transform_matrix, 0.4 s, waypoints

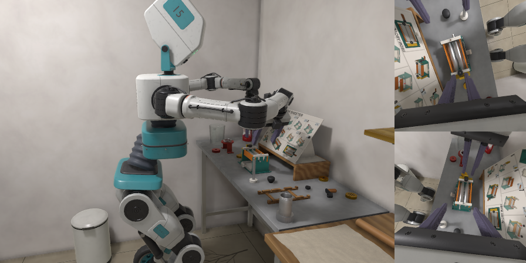R 488 -62 174, -5 55 -83, 99 10 0, 82. L 486 111 156, 0 0 -100, -100 4 0, 26. Base. Camera -1 -1262 536, 15 96 -24, 99 -15 -1
right matrix: -0.084 0.995 -0.055 0.488 0.827 0.100 0.553 -0.062 0.556 0.001 -0.831 0.174; gripper: 0.082
left matrix: -0.037 -0.999 0.001 0.486 -0.999 0.037 -0.005 0.111 0.005 -0.001 -1.000 0.156; gripper: 0.026
base: 0.000 0.000 0.000

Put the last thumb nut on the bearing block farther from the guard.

right matrix: -0.084 0.995 -0.054 0.488 0.827 0.100 0.553 -0.062 0.556 0.002 -0.831 0.174
left matrix: -0.037 -0.999 0.001 0.487 -0.999 0.037 -0.005 0.112 0.005 -0.001 -1.000 0.156
base: 0.015 0.000 0.094
